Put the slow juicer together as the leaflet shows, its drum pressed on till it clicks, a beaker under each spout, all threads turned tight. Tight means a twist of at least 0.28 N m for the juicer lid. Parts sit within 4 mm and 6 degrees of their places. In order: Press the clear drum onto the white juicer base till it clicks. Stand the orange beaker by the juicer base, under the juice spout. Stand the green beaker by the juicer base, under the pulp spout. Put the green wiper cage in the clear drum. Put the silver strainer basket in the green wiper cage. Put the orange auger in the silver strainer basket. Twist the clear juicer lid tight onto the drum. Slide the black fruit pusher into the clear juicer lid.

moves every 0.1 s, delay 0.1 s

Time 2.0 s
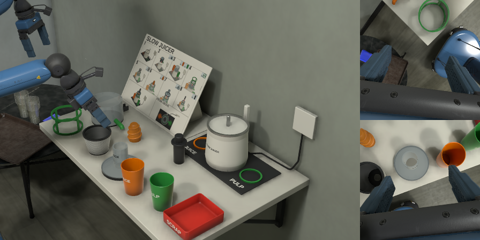C531 R438721613548587510544486411094e332681591 L370701705521598499468506405094e290673674

hold
B500498500
B501494500
B502488499
B503482499
B504475499
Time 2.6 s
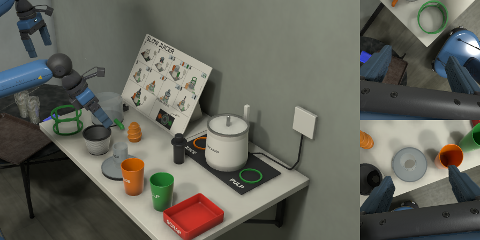C531 R441720611549587510544486411094e334681590 L373701704522598499468506405094e293673672

B505470498
B506465498
B507460498
B507455497
B508451497
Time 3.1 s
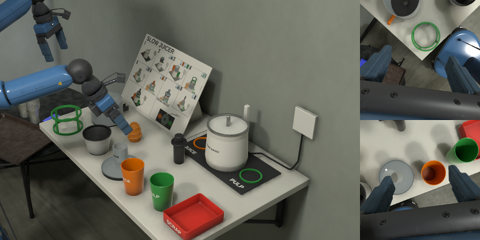C531 R458721601549587510543486411094e350681581 L391701694522598499467506406094e309673664

B509448497
B509445497
B509442497
B510440497
B510438496
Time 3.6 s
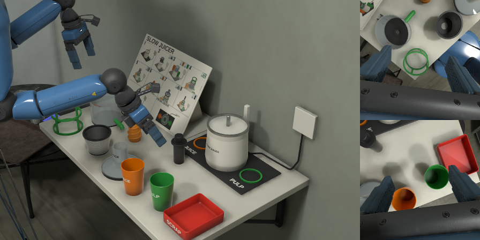C531 R485721585549587509542486411094e376681567 L419701678521598499466506406094e336673650

B510438496
B510437496
B510437497
B510438497
B510440497
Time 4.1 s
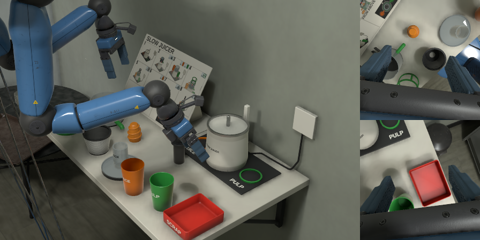C531 R516721566549587509541486410094e407681549 L451701660521598498465506407094e368673633

B510442496
B509445496
B509448497
B508451498
B507455498
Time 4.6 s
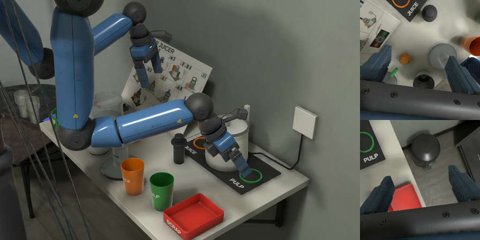C531 R544721548549587508540486409094e434681533 L480701643521598498464506407094e396673617

B506460497
B506465497
B505469498
B504475499
B503481499
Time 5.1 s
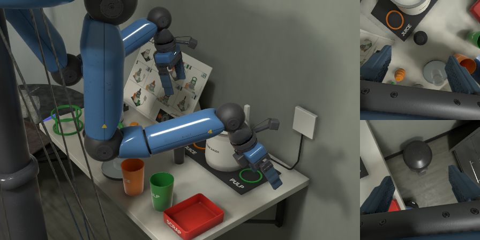C531 R563721536549587508539486409094e455681520 L500701631521598498463506407094e418673605

B503487499
B502493500
hold
hold
hold
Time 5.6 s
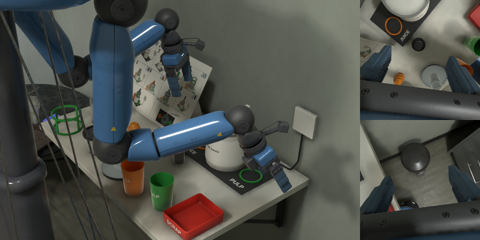C531 R566721534549587508539486409094e459681518 L503701630521598498463506407094e422673603

hold
hold
hold
R501502500 L501502500
R500507500e500508500 L500508500e500508500
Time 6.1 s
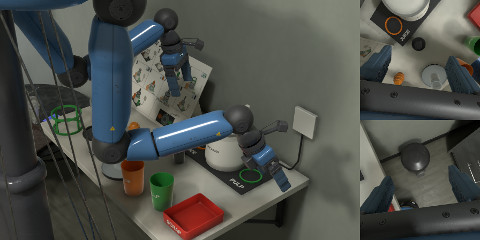C531 R566721534549587508539486409094e459681518 L503701630521598498463506407094e421673603

R499515500e500517500 L499516500e500517500
R499522500e499521500 L499522500e499522500
R500525500e499521500 L500524500e499521500
R500524500e499520500 L500523500e499521500
R500521500e500520500 L500521500e499520500
